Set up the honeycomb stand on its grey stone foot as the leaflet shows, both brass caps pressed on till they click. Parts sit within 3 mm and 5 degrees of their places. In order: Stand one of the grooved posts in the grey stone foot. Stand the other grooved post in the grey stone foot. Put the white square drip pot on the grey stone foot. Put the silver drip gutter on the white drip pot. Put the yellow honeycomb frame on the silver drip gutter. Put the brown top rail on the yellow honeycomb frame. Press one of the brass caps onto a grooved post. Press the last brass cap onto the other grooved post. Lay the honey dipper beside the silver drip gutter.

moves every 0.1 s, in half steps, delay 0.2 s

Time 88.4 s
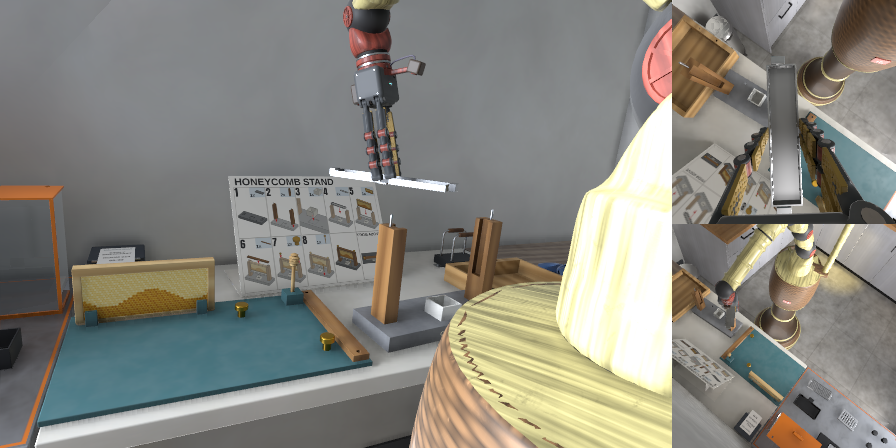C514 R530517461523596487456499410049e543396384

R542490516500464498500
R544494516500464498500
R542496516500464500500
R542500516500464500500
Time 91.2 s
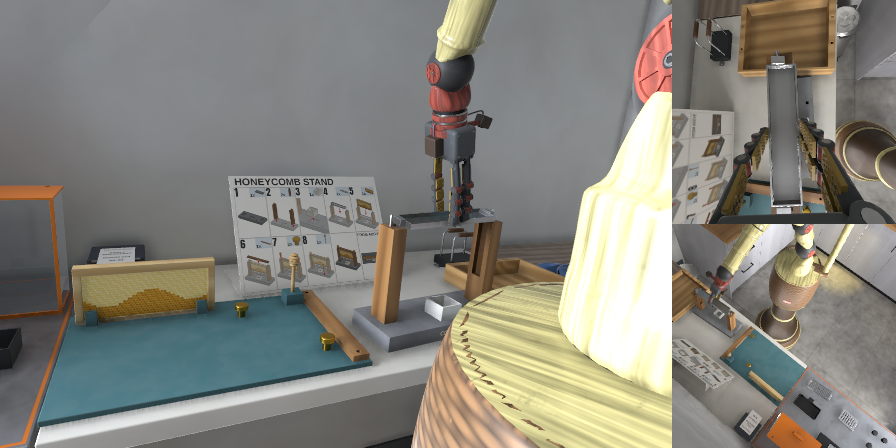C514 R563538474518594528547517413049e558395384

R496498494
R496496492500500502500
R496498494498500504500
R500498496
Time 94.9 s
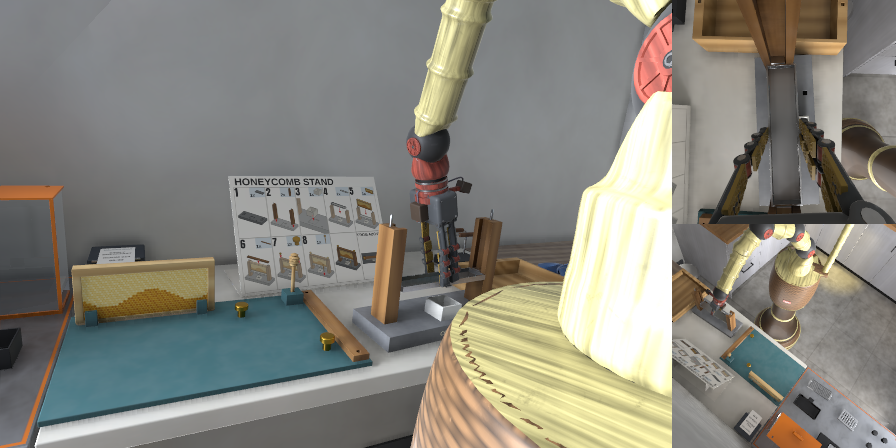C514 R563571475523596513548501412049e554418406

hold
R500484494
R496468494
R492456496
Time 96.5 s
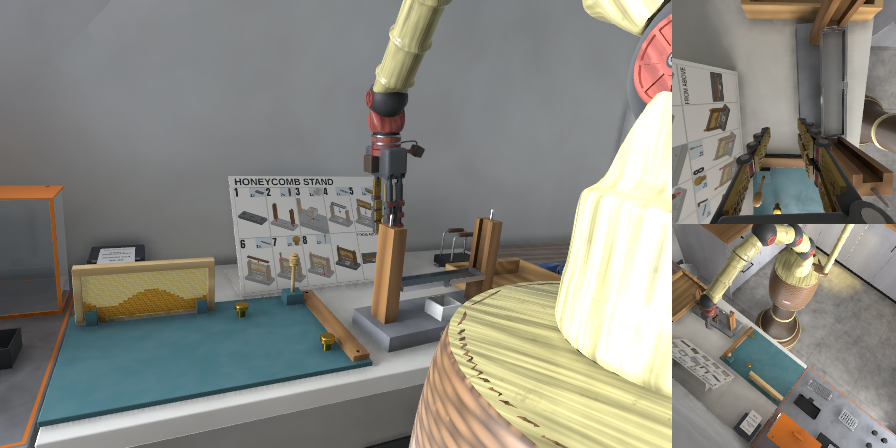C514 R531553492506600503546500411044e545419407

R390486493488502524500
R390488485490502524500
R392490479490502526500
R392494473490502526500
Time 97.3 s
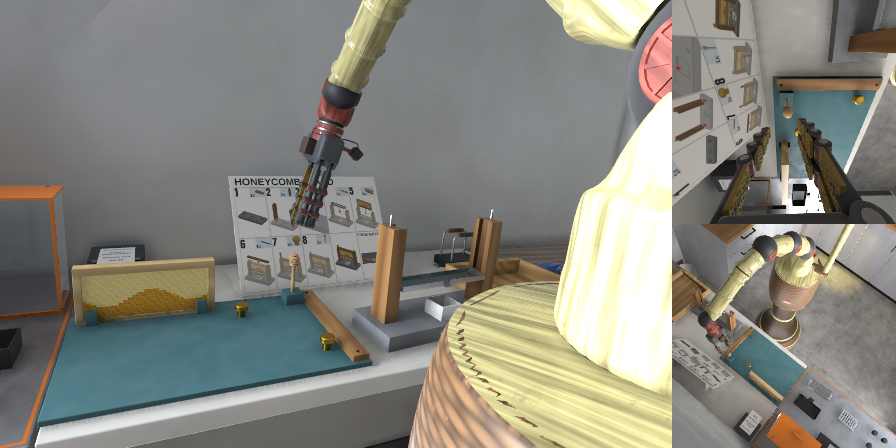C514 R484549489473595487544500410044e533429411

R398504455490504524500
R400506451490504524500
R402508449490502524500
R402512447490502524500
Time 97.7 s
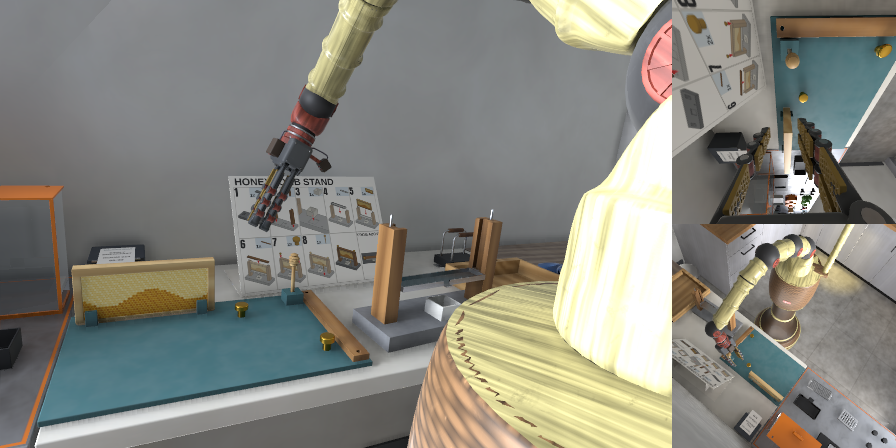C514 R461550481458588480542500409044e526433411

R405514445490504524500
R407516445490504522500
R412516447494502518500
R424520451496502512500
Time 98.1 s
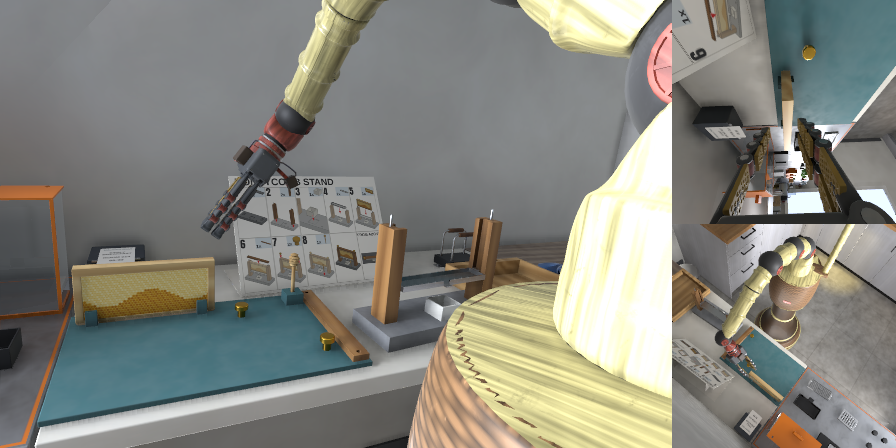C514 R440553470443578474541500409044e519438410

R442518459
R462520472
R478522484
R492520492
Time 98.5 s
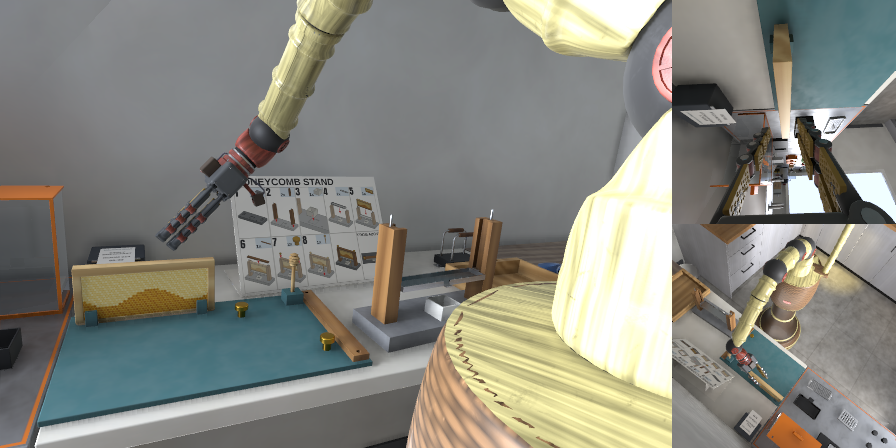C514 R424557461437572472540500408044e512443408

hold
hold
hold
hold
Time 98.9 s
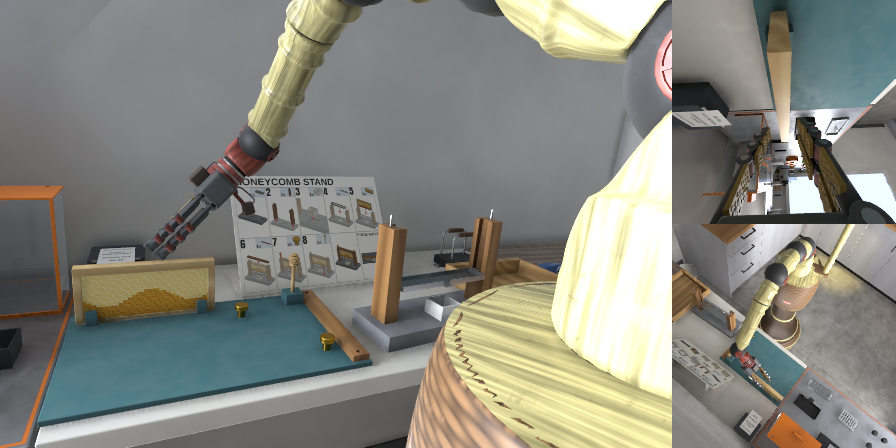C514 R420561459436572472540500408044e509446407

hold
R502498498
hold
hold
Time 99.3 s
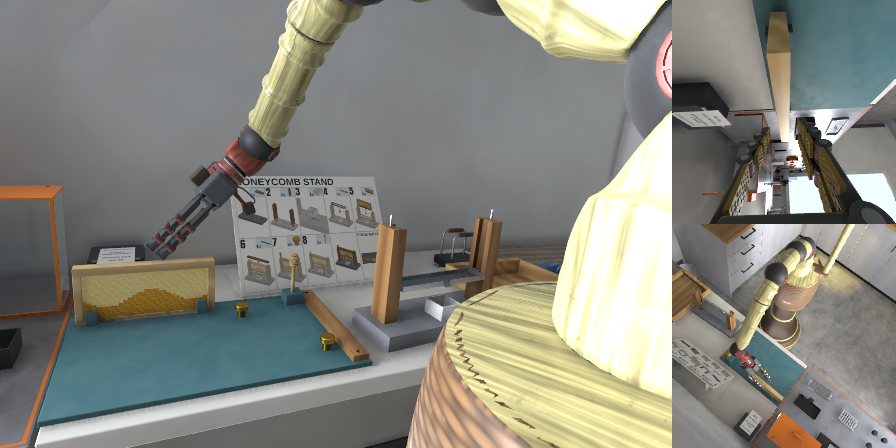C514 R420561459436572472540500408044e509445407

hold
R498508496500498502500
R494522494
R488534490
R484534492
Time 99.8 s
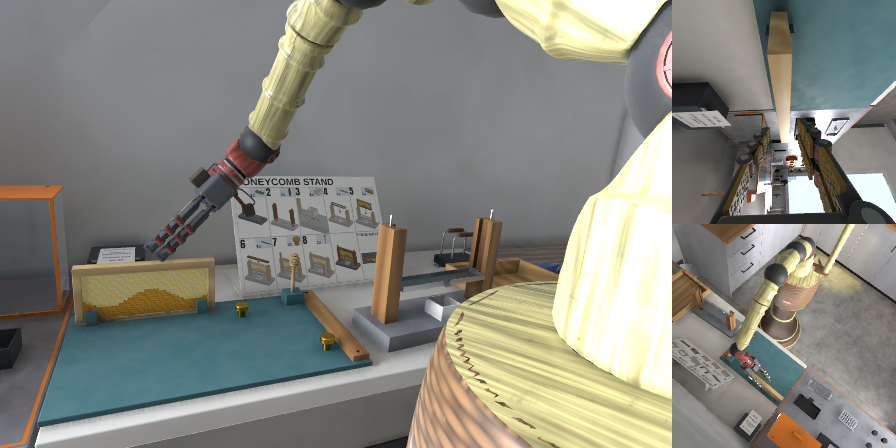C514 R420563459436572472541500409044e509446408

R488532490
R492522492
R498510496
hold
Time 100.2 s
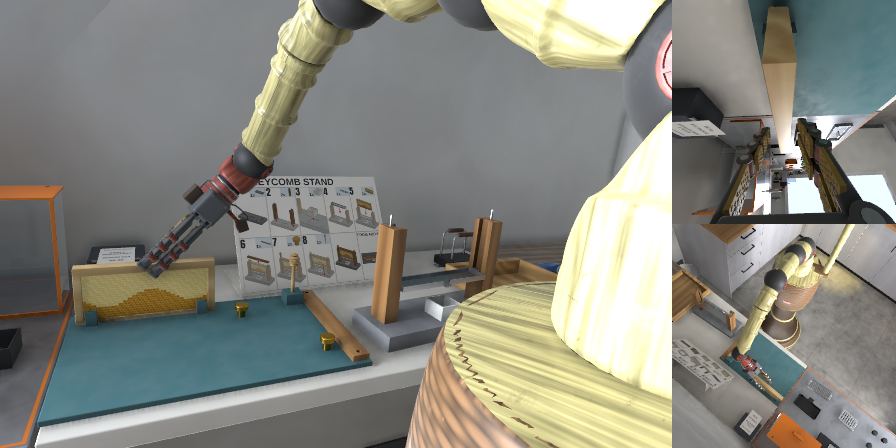C514 R417571457436571471541500409044e507453409

hold
R502496498500500500460
R500496498500500500460
R500496496500500500460
hold
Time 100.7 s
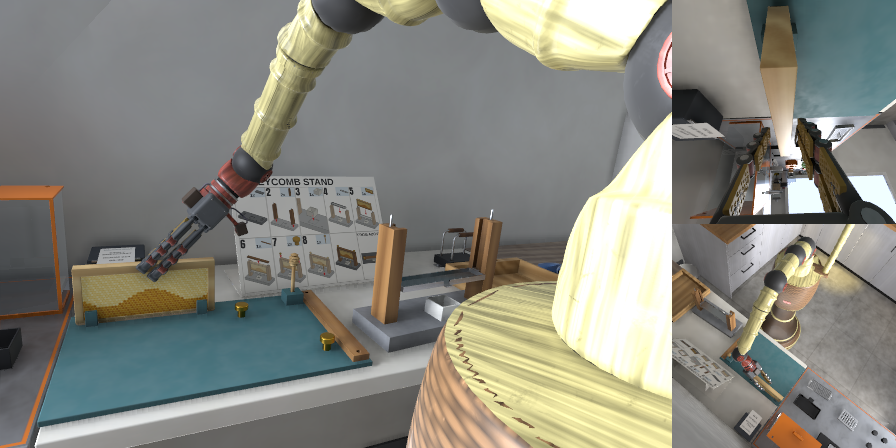C514 R417572457436571472541500409044e506454409

R502496498500500500461
hold
hold
hold
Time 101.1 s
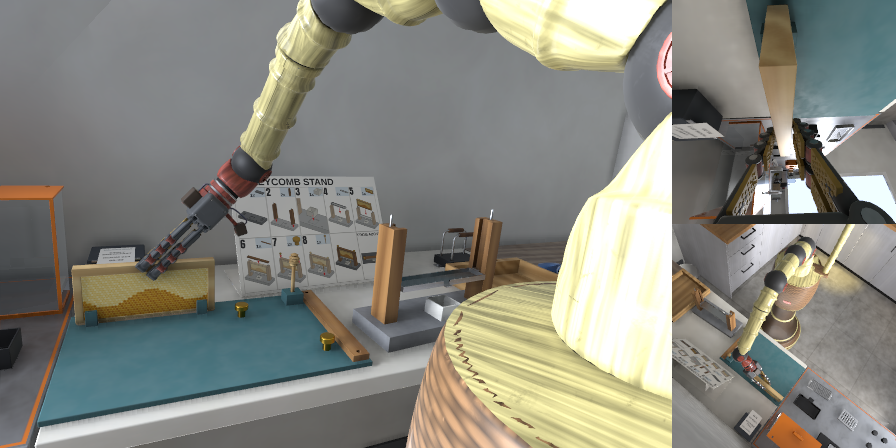C514 R417572457436571472541500409023e506454409

hold
hold
hold
hold
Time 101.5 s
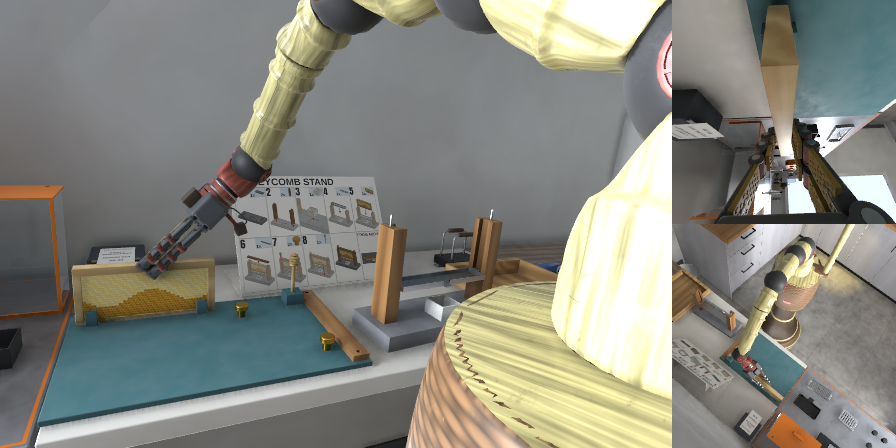C514 R417572457436571471541500409023e506454409

R502478498
R502460498
R502440498
R510432498
R526426502
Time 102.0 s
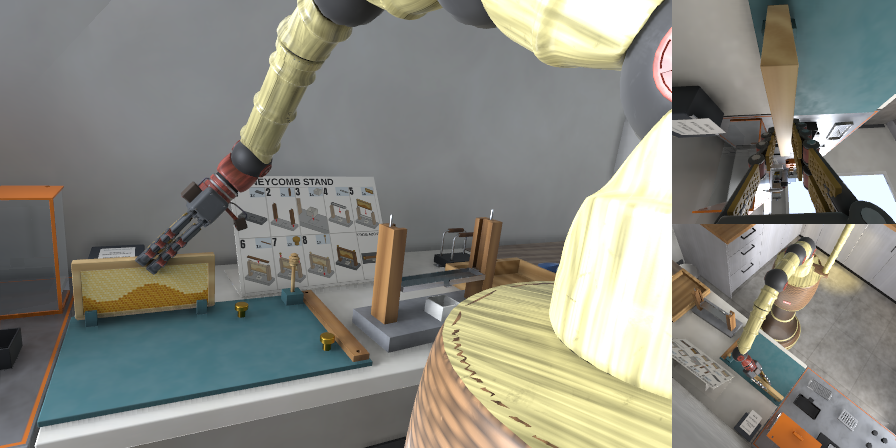C514 R417567458436572472540500409022e507452408

R546422510
R566422515
R578424517
R586428519
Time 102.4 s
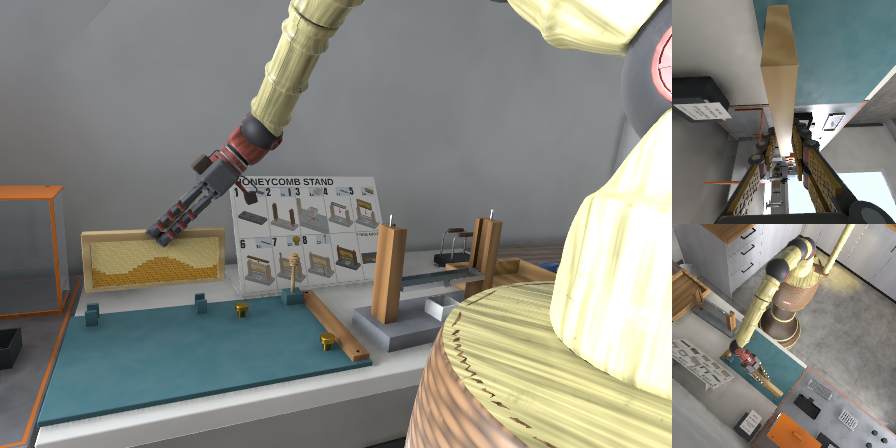C514 R423553459436572472540500409022e511440406

R590432519498496500500
R592438519
R590440521
R592444519500498500500
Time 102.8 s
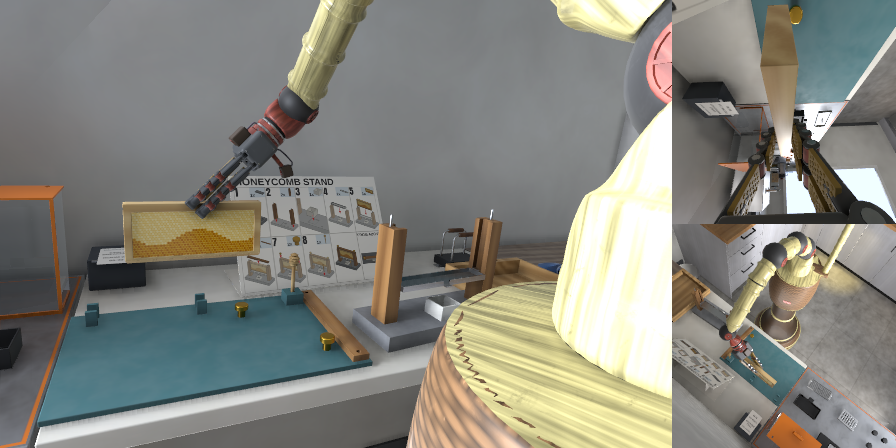C514 R441539463437572471542500409022e522429405

R596444519
R598448519500496500500
R598448519
R598452519
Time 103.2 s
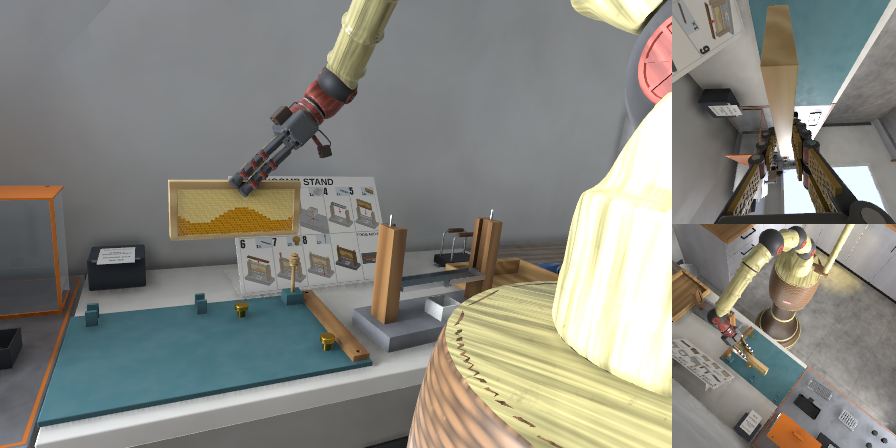C514 R461528468437572470542500409022e533421404

R598454519500498500500
R600454517
R600454517500498500500
R602458515500498500500
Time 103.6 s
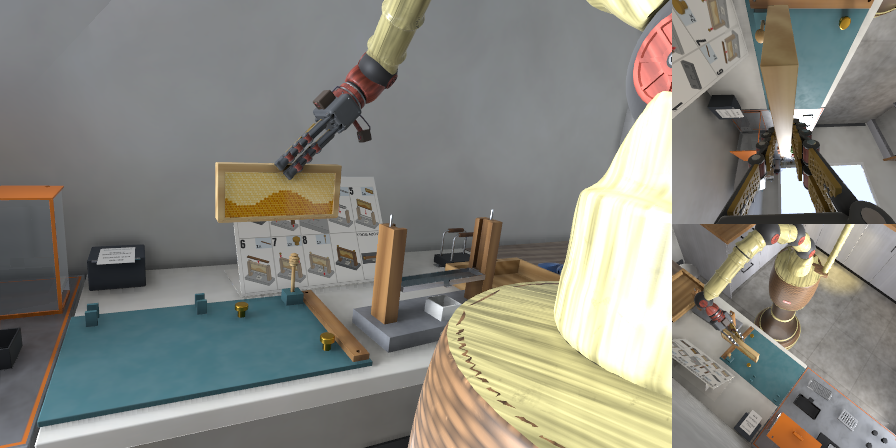C514 R481519472438572469544499410022e544416404

R602462515500496500500
R604464515
R604466513
R604468511500498502500
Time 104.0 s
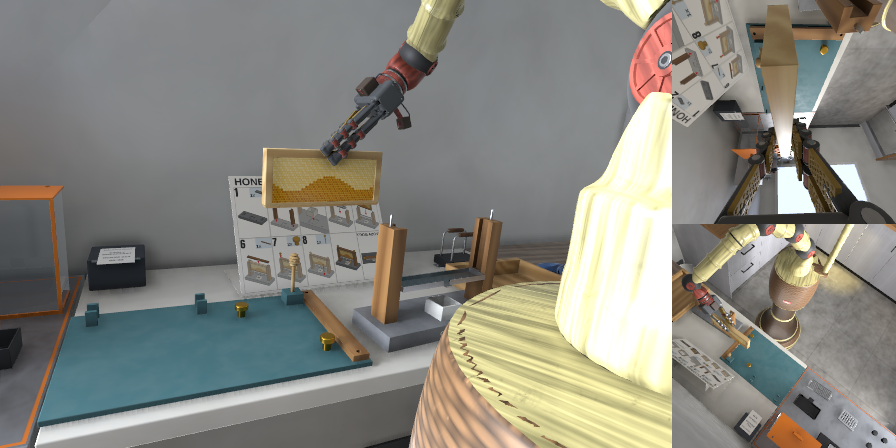C514 R503512476438572468546499411022e555413404

R606468509
R608474507500498500500
R608478507500498500500
R608482503500498500500
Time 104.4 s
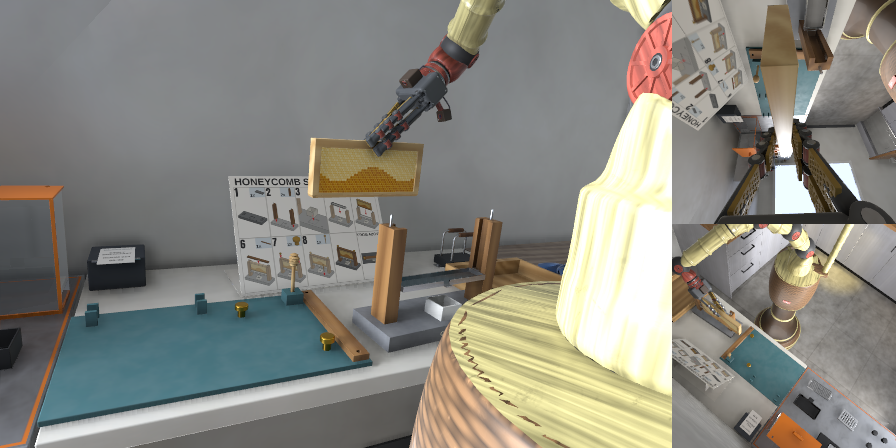C514 R525506479438571467546499411022e565413404

R608488499500498500500
R608496495500498500500
R604508489
R586526485500498500500
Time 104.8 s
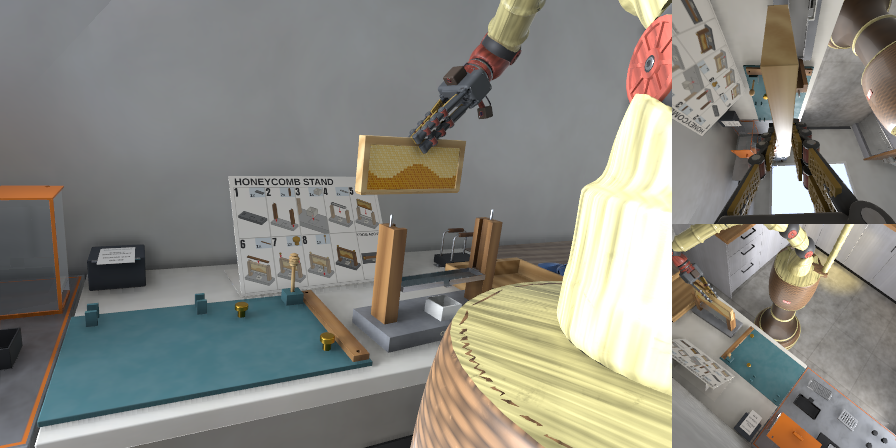C514 R548504480439572466548499412022e576414405

R562540485
R532544488
R508536494
R498518496
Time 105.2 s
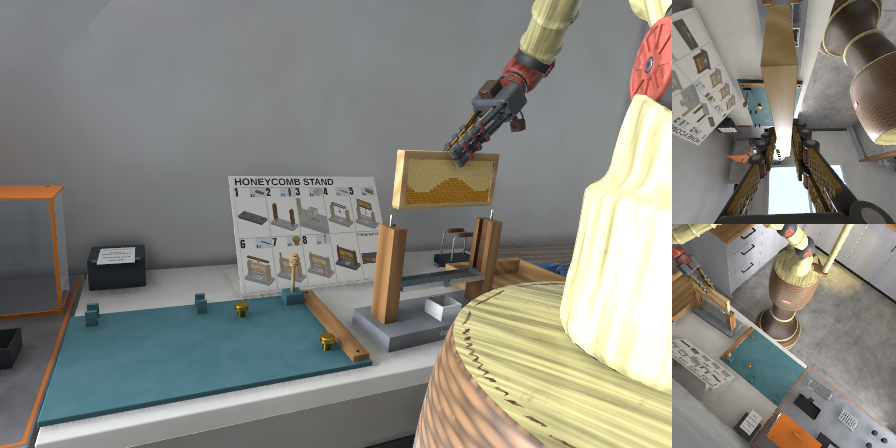C514 R565511478439572466548499412022e584418406

hold
hold
hold
hold
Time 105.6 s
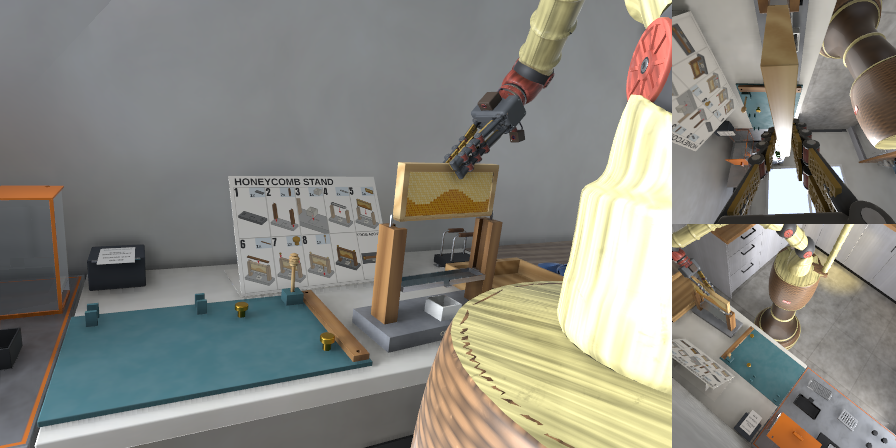C514 R564515477440572466549499413022e585420407

hold
hold
hold
hold
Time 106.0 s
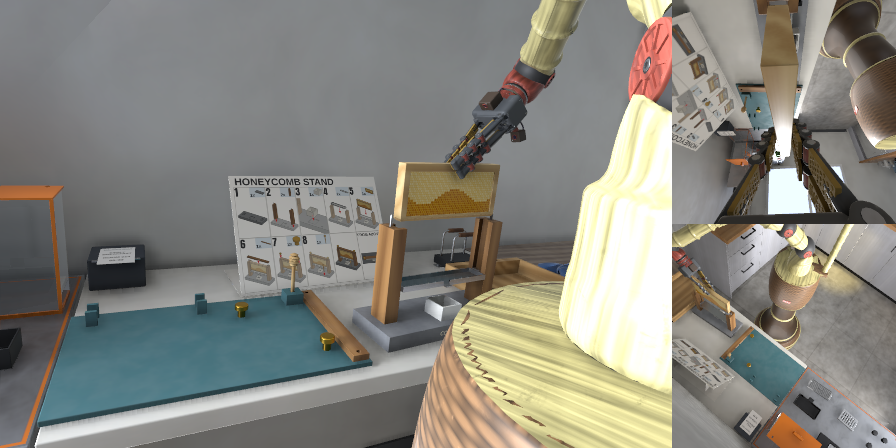C514 R565515477439572466548499413022e585420407

R500492494
hold
hold
R500500496500500502500
R500506496
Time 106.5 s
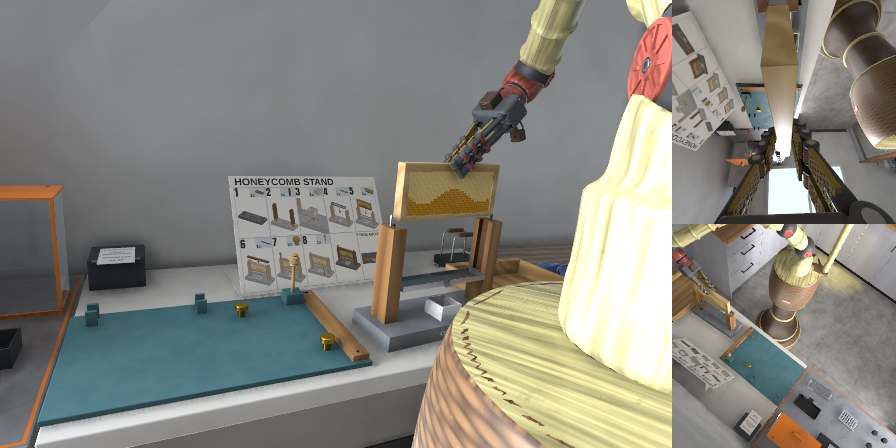C514 R565515477439572466548499413022e585420407

R500508496
R502506496
R500506496
R500508496
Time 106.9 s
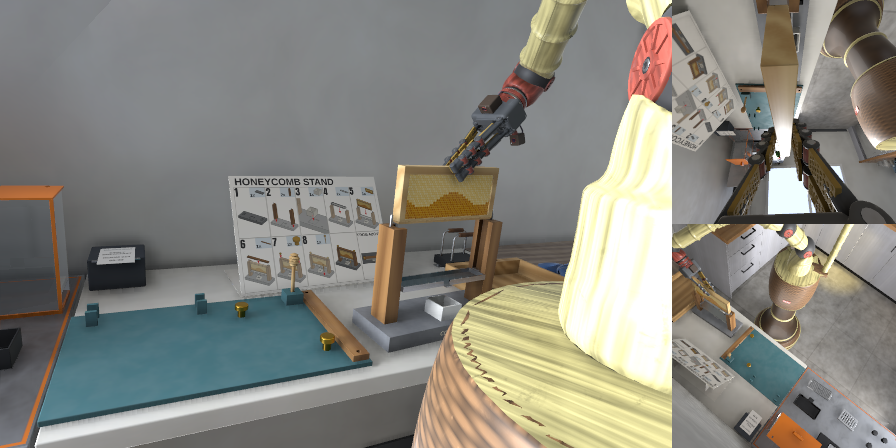C514 R565517477439571466549499413022e585421408

R500508496
R502506496
R502502496
hold
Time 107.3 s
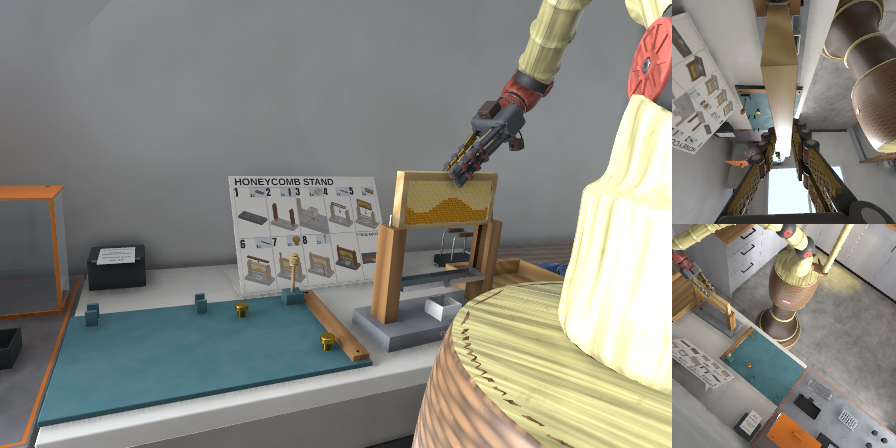C514 R564520477439571465549499413022e586422409

hold
hold
hold
hold
R500492496
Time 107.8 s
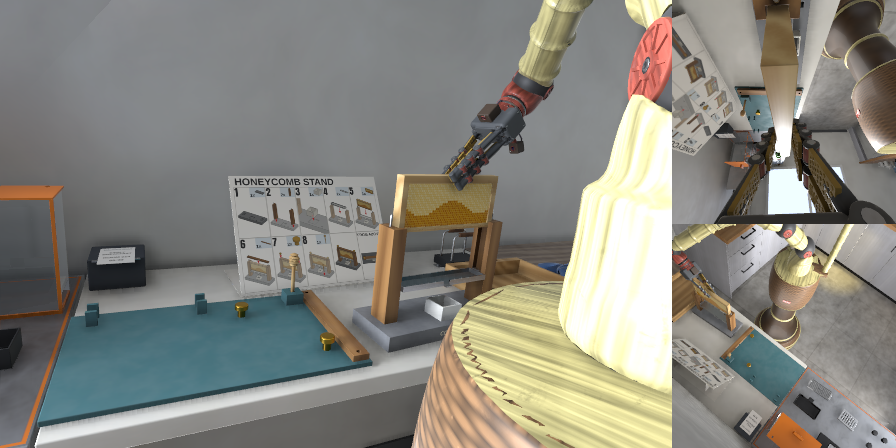C514 R565521477439571466548499413022e586422409

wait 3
R500504498
R500518498
R500534498500500500500
R500542498
R500548496
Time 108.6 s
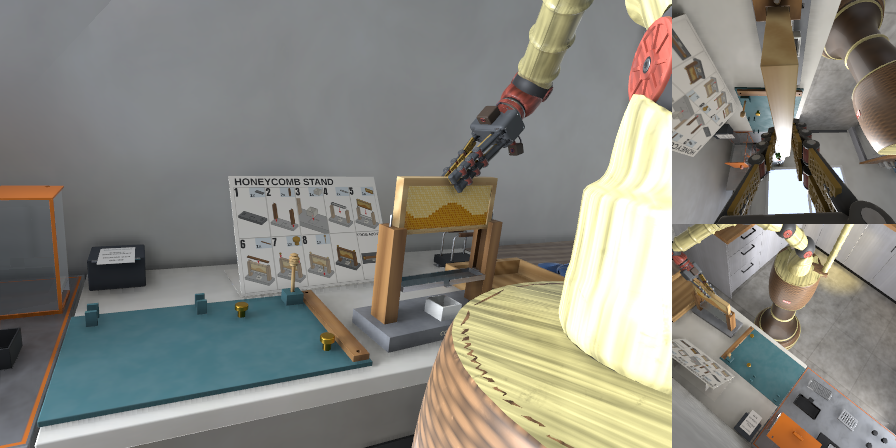C514 R565523477439571466549499413022e586424409

R502550494
R502550494
R500550496
R500542498
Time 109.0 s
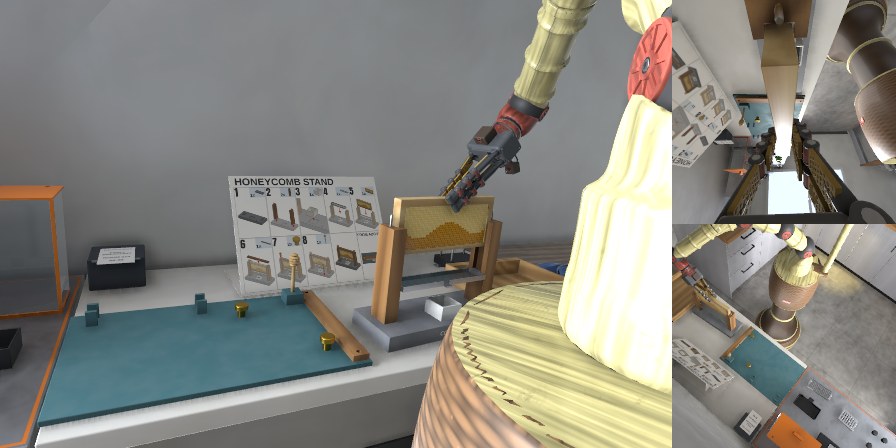C514 R565534477439572466549499413022e586429412

R500536496
R502524496
R502512496
R502502496
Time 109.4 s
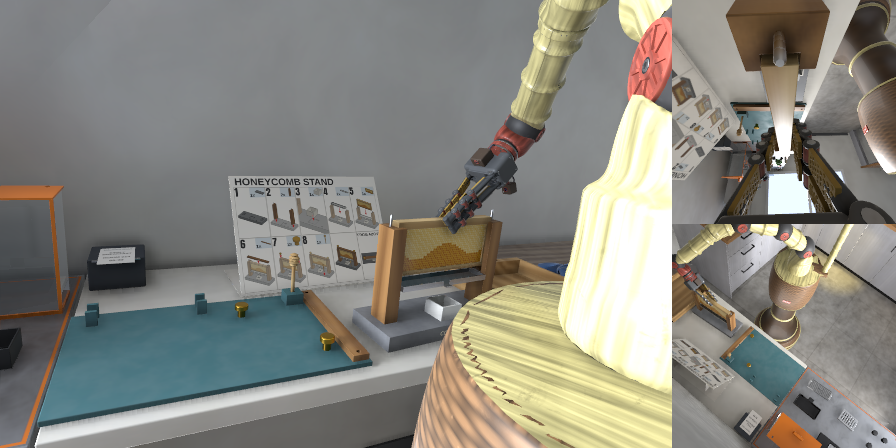C514 R565545477439571466549499413022e587435415

hold
hold
hold
R498500496500500500512
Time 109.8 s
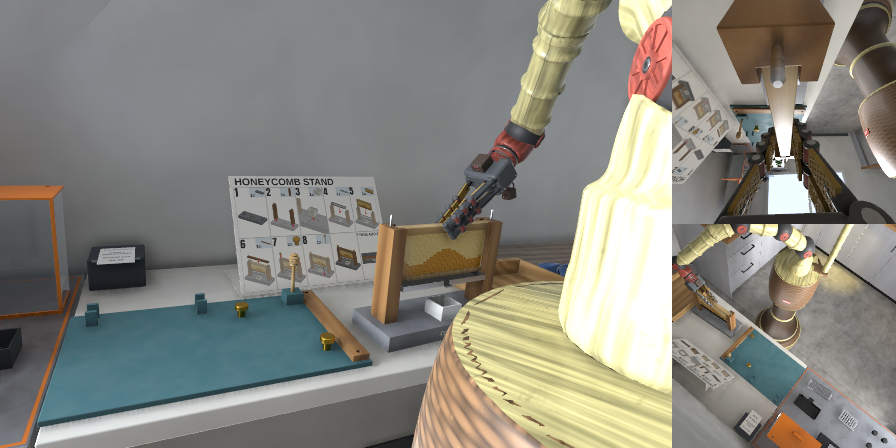C514 R565547477439572466549500413022e587436416

hold
hold
hold
hold
hold
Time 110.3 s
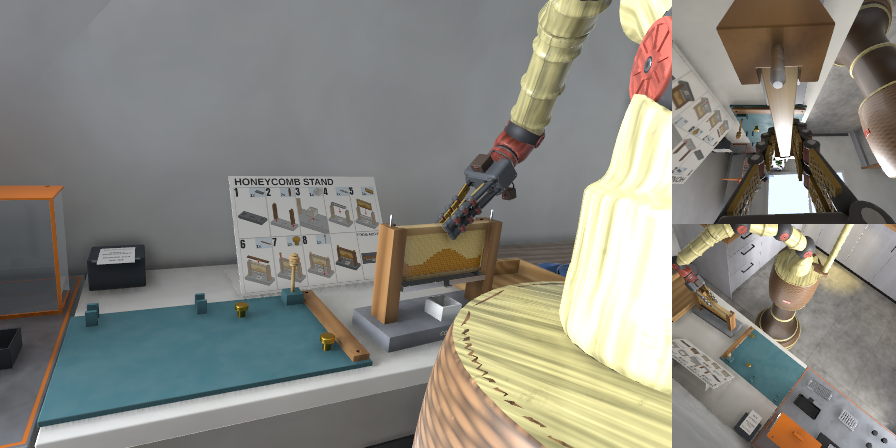C514 R565547477439571466549499413025e587437416

R506486498
R514470504
R520448510502502498500
R522430514502504498500
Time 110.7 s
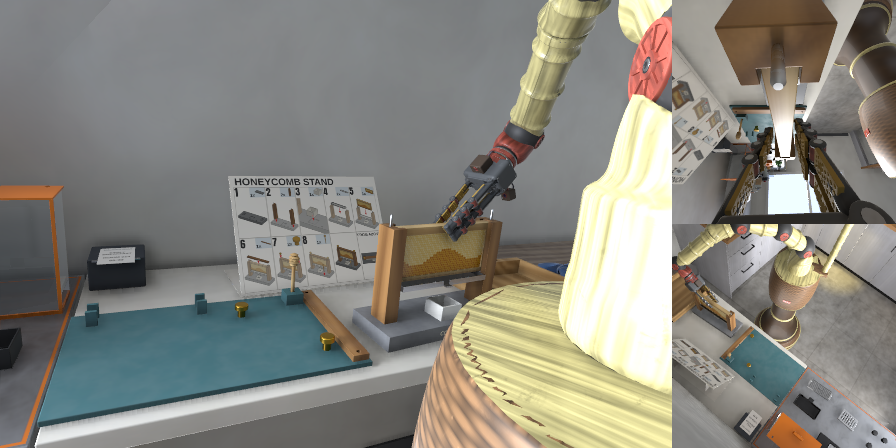C514 R565547477439571466549499413035e587436416

R508418516502510496519
R480416516502520494500
R452426510504528490500
R434442503506532488500
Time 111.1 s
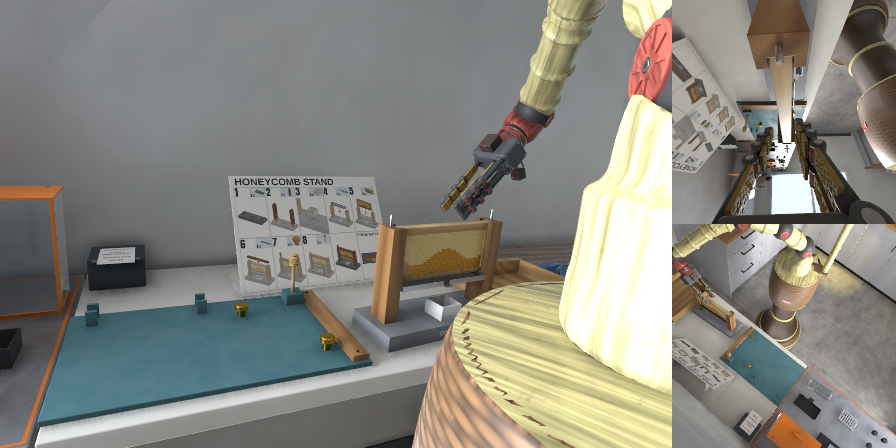C514 R569534481439573469545500411035e588430413

R428456499504532486500
R426470497502534486500
R426482495502534486500
R424488491502534486500
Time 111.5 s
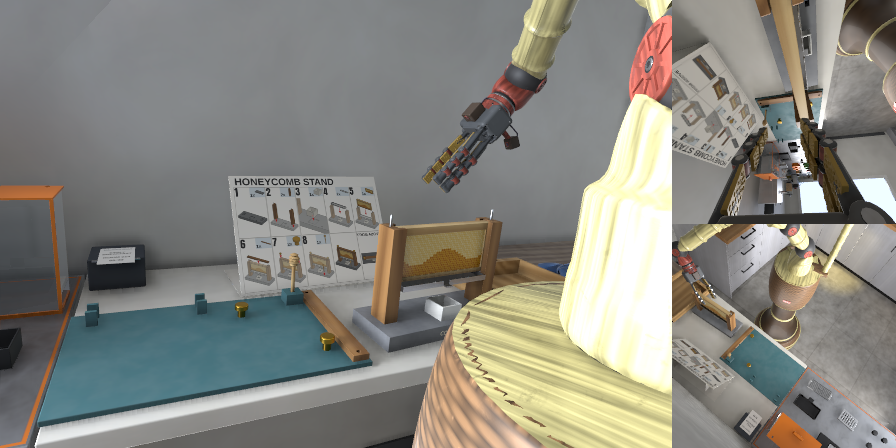C514 R556522483440579485524500403054e580414403

R422494487502532486500
R420500485500532486500
R422508483500534486500
R424516481498534486500
